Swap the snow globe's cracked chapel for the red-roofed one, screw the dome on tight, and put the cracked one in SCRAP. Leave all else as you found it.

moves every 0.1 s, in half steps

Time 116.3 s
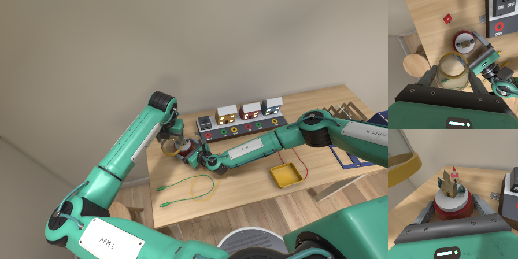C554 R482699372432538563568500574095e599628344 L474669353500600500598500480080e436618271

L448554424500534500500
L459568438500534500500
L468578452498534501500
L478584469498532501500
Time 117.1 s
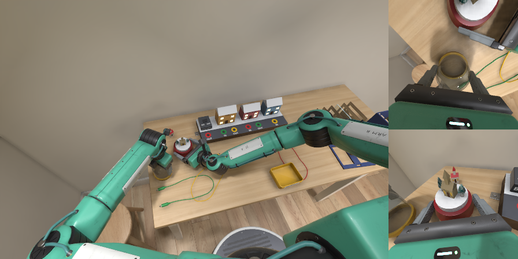C554 R482699372432538563568500574095e599628344 L464697340500600500583499445080e432619255

hold
L502502496
hold
L502504496501500502513
hold
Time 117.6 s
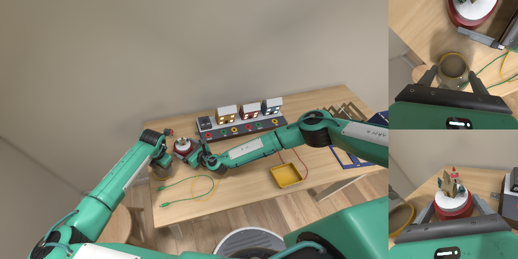C554 R482699372432538563568500574095e599628344 L464697340500600500583500444090e432620255

hold
hold
L503490501
L503464501
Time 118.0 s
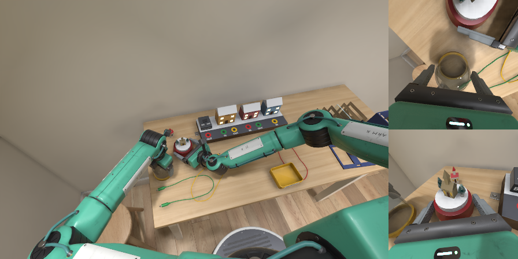C554 R482699372432538563568500574095e599628344 L464697340500600500583500444093e432620255

L503436501502502499500
L506412506505506497500
L508400514509510492500
L510412524516518488500
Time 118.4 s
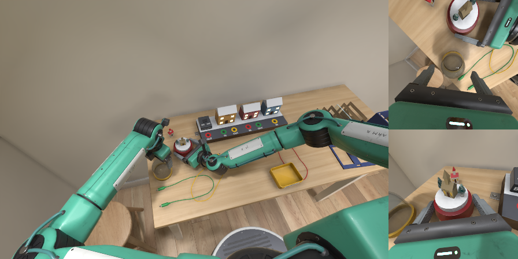C554 R482699372432538563568500574095e599628344 L465679342504600505580500440093e429614254

L512436530521522485500
L516460533522524482500
L514474534521526480500
L516488533520526478500
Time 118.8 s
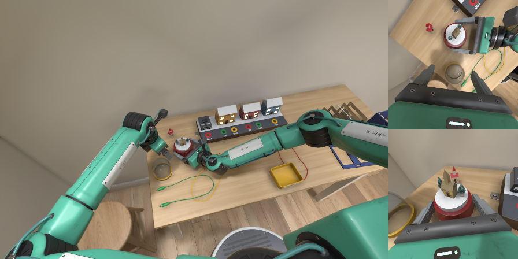C554 R482699372432538563568500574095e599628344 L467671350520596518568500426093e428611252

L516496533520526478500
L516502530520524478500
L516506530518526477500
L518510529516526476500
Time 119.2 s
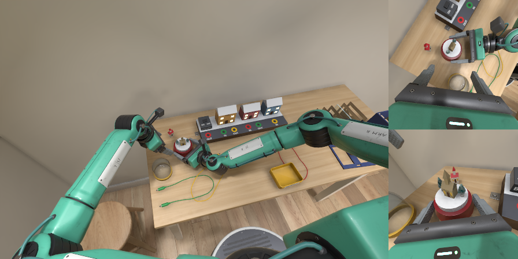C554 R482699372432538563568500574095e599628344 L470673356539589524553500415093e429613252

L517512532515526474500
L518514529515524474500
L517518527513524475500
L516518525510526475500
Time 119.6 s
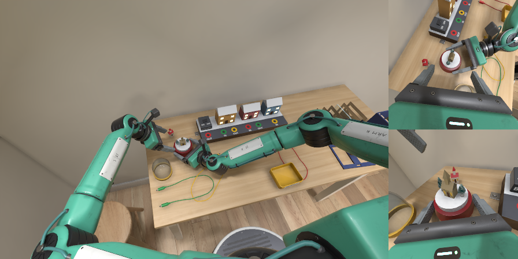C554 R482699372432538563568500574095e599628344 L473676363559577523537500407093e432620256

L516518525510526475500
L515516521510520478500
L511512514506514482500
L506506506504510491500
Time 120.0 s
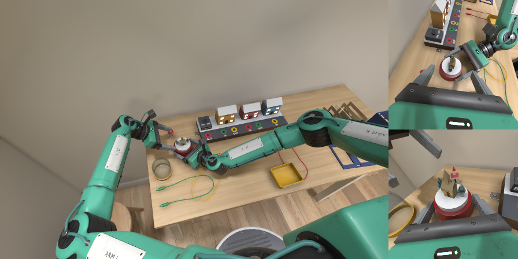C554 R482699372432538563568500574095e599628344 L476680367573565518524500403093e438627264

hold
hold
L521514503498498501460
L539530509498498501460
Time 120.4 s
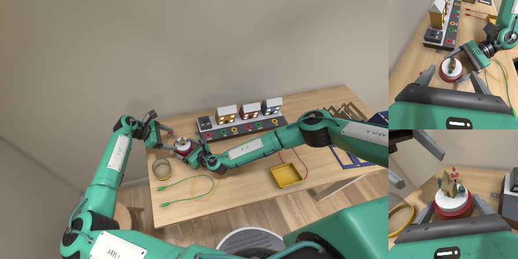C554 R482699372432538563568500574095e599628344 L478682368574565517523500403078e439628266

L552542512500498500460
L552542512500500500477
L545536507500500500500
L532526506
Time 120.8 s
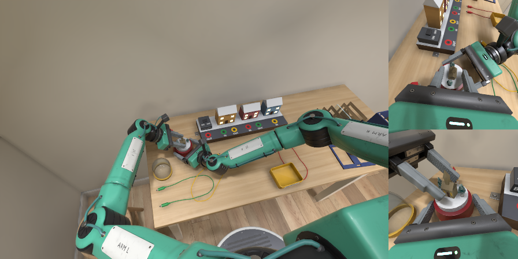C554 R482699372432538563568500574095e599628344 L488690370574565518524500403044e444634269

L517514501
hold
hold
L502496499
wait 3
L502496499
hold
hold
